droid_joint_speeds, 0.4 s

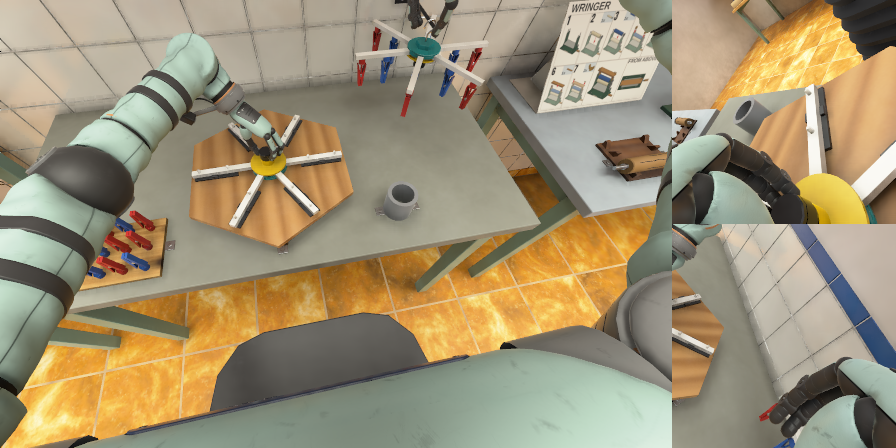R joints 78 69 -47 85 117 -86 24, 580 -266 352, 0 0 -100, 82 57 0, 26, tips 13 20 105, 18 59 105, 3 59 105. L joints 76 18 -47 35 132 -110 -57, 561 55 125, 0 0 -100, 47 88 0, 24, tips 13 -21 104, 18 -57 105, 3 -59 105. Torso joints 278. Base. Camera 107 -15 588, 46 -10 -88, -19 -98 2

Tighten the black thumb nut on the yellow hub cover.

[0.00, 0.00, 0.00, 0.01, 0.00, 0.00, 0.01, 0.68, 0.000, 0.000, 0.000, 0.000, 0.000, 0.000, 0.000, 0.000, 0.000, -0.18, 0.22, -0.02, 0.54, -0.20, 0.41, 0.41, 0.62, 0.001, 0.014, 0.002, 0.001, -0.016, 0.002, 0.000, -0.013, 0.002, 0.000, 0.000, 0.000, 0.000]
